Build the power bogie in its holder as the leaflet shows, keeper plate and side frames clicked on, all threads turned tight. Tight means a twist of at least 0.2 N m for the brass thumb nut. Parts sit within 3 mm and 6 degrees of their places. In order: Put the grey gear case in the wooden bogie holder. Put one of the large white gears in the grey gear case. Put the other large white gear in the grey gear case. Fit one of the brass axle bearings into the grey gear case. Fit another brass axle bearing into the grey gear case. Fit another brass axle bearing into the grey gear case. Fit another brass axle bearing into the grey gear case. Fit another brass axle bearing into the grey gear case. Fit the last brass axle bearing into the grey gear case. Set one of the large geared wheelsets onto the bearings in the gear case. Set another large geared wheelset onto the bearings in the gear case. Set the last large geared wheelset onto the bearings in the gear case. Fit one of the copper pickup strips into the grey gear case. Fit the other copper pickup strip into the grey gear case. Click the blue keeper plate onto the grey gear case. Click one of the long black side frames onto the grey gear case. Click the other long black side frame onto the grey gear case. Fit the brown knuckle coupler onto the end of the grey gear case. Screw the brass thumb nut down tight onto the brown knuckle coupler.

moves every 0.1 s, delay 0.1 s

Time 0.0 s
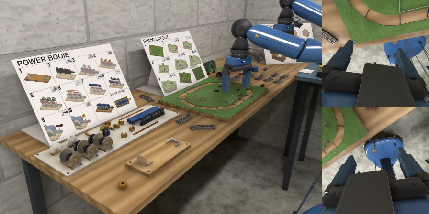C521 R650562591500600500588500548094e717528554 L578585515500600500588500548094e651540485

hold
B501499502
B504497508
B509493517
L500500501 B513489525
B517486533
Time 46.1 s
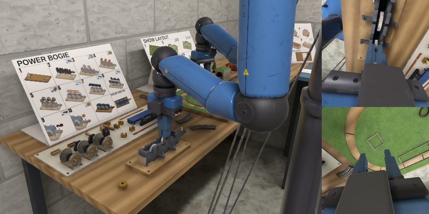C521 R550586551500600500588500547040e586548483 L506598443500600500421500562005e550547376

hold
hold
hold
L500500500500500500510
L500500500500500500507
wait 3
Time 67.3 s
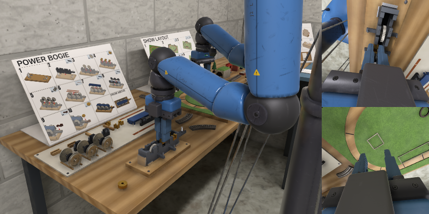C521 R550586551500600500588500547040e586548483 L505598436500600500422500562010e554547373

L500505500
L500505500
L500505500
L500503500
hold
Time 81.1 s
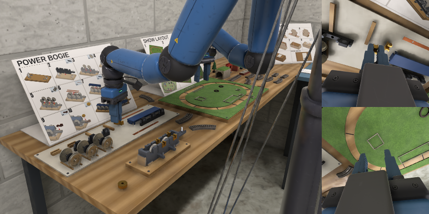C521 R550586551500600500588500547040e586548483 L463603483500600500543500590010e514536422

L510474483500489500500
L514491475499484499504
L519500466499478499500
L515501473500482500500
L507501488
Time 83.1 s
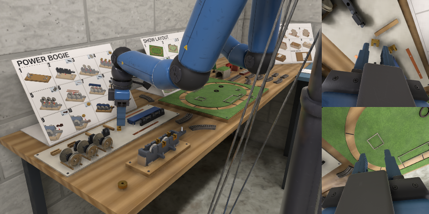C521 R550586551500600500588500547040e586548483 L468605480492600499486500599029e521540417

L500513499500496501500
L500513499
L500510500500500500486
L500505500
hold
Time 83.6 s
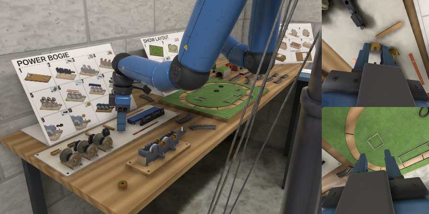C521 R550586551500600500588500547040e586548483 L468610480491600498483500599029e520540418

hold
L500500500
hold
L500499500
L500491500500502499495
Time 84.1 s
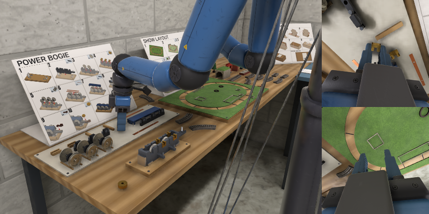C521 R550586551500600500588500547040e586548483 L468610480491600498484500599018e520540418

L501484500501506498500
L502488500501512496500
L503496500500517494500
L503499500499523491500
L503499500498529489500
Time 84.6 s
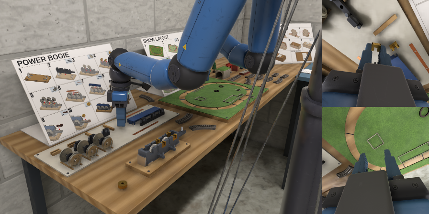C521 R550586551500600500588500547040e586548483 L469606480499600500505500600018e520540417

L504500499497534489500
L505500498496536488500
L504499497493537488500
L503498496492537490500
L502498496491537491500
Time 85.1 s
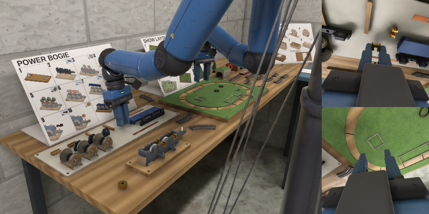C521 R550586551500600500588500547040e586548483 L471606479517597485566500575018e512533426

L502498495489538492500
L500498496488538494500
L499498496488537496500
L498497496487537498500
L498498496487538500500
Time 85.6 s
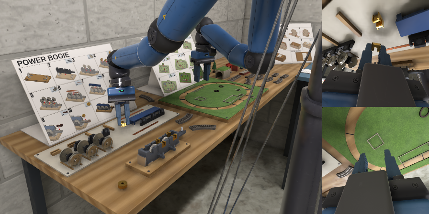C521 R550586551500600500588500547040e586548483 L471605476503588452600500506018e508520443

L497498497487538502500
L496498498487537504500
L495497500488537505500
L495498500489537507500
L495498501490537509500
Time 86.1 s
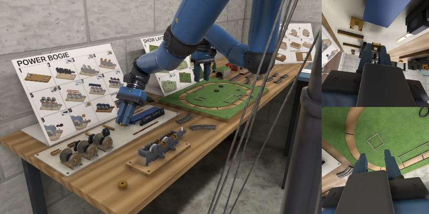C521 R550586551500600500588500547040e586548483 L468604476458573446579500439018e521528440

L496498503491538510500
L496497504492538511500
L496497504494537512500
L497497505497535512500
L498498506498532512500
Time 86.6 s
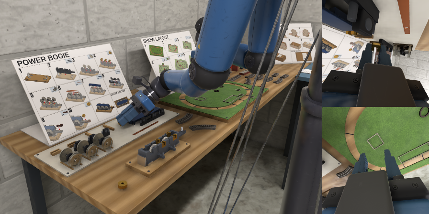C521 R550586551500600500588500547040e586548483 L466602478420556478527500404018e533541421

L499498506499526510500
L500500505501520507500
L500504503501514505500
L500508502501509503500
L500509501
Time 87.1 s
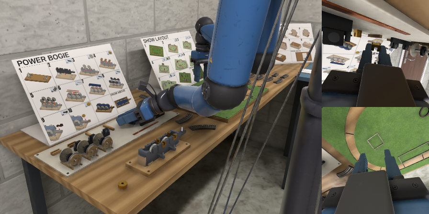C521 R550586551500600500588500547040e586548483 L466603481411543513486500401018e539547402

L500508500500501500500
L500505500
hold
hold
hold
L500500500
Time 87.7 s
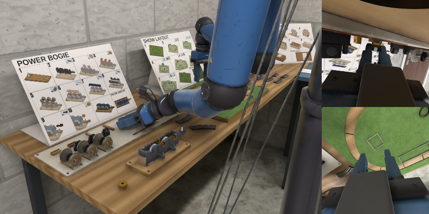C521 R550586551500600500588500547040e586548483 L466606480411543513485500401018e539547403

L500502500
L500503500
L500503500
hold
hold
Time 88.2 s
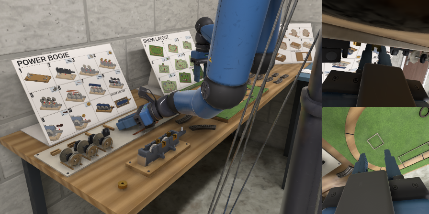C521 R550586551500600500588500547040e586548483 L466607480411543513485500401018e539547404

hold
L500500499500500500511
hold
hold
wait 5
L501492500
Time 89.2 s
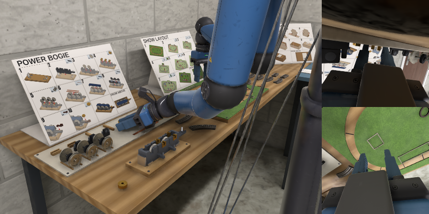C521 R550586551500600500588500547040e586548483 L466607480411543513485500401029e539547403

L501479500
L500478500500499499500
L500489499500496498500
L499498498500492495500
L499502498499487491500
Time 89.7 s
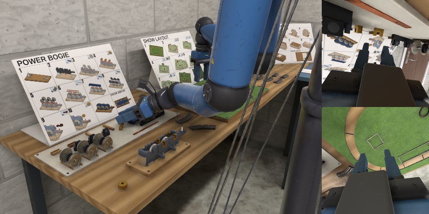C521 R550586551500600500588500547040e586548483 L466600480412546510489501401029e539547403

L499504497500481487500
L500504496502476483500
L501504495504471479491
L502504496507468477500
L503503497510467477500
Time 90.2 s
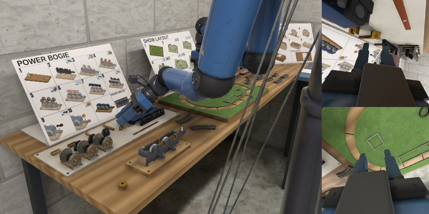C521 R550586551500600500588500547040e586548483 L466602478429567481527501404029e533543416

L503503499513466479500
L503503500515466481500
L502502502518466482500
L502501503519467485500
L501501504519470489500
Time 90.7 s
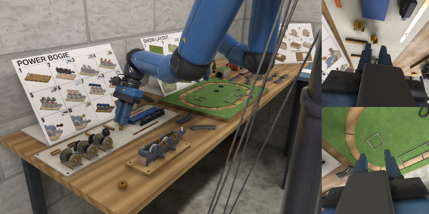C521 R550586551500600500588500547040e586548483 L468604478482595475583501445020e519536425

L500501504517474492500
L500500503515479495500
L500499503511485497500
L499498502507491499500
L499498501504495500500
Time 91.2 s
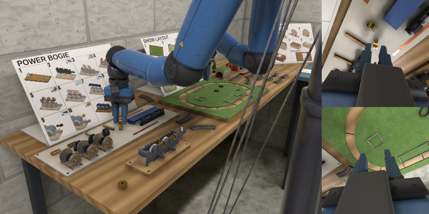C521 R550586551500600500588500547040e586548483 L468604480499600497598500481020e518538419

hold
hold
L501506500
L502511499500499500500
L502511499
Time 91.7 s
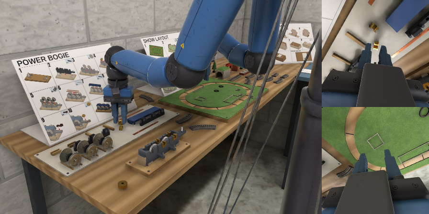C521 R550586551500600500588500547040e586548483 L468605480500600500599500486020e518539418

L501508500500500500487
L500504500
L500501500
hold
hold
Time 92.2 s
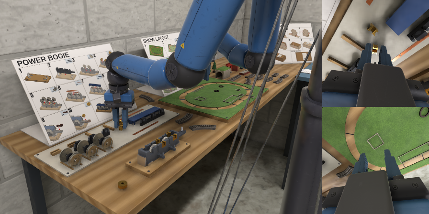C521 R550586551500600500588500547040e586548483 L468609480500600500599500486020e518539418

hold
L500498499
L502486495500501500496
L505473490500503500500
L510463481499505499500
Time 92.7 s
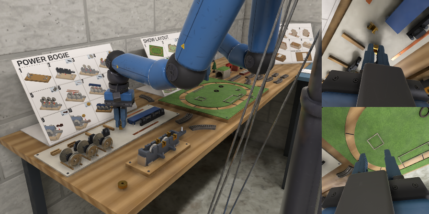C521 R550586551500600500588500547040e586548483 L469604479500600501599501485010e520541416

L516459471499508499500
L521473460500511500500
L526491450500514500500
L530499443499516500500
L532501440499517500500
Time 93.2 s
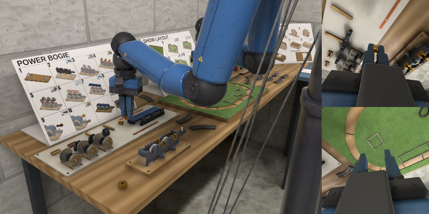C521 R550586551500600500588500547040e586548483 L479591458500600501594501466010e534547397

L531501442499516499500
L528500447499515499500
L523501456499513500500
L518504466500510500500
L512509477500507500500
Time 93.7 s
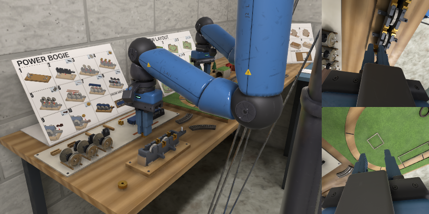C521 R550586551500600500588500547040e586548483 L494591430500600500581500442010e554547378

L507513486499504500500
L503509494
hold
L500500500
hold
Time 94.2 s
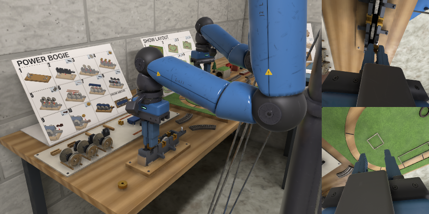C521 R550586551500600500588500547040e586548483 L496595425500600500578500438010e558546375

hold
L500501499
L500503499
L501504500
L501505500501500500500
L500505500
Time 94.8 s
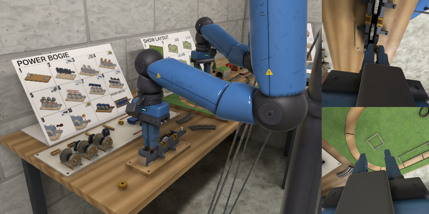C521 R550586551500600500588500547040e586548483 L496597425500600500578500438010e558546375

L500505500
L500505500
L500505500
L500504500
L500504500
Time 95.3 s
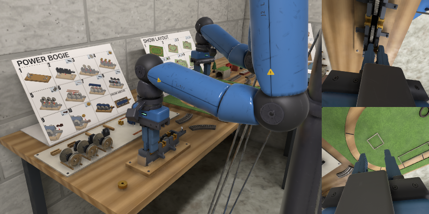C521 R550586551500600500588500547040e586548483 L496600425500600501578500438010e559546375

L500503500
L500500500
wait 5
L500500500500500500510
L500500500500500500504
hold
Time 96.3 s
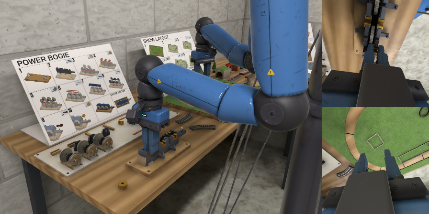C521 R550586551500600500588500547040e586548483 L496600425500600501578500438010e559546375

hold
hold
hold
hold
L500490500
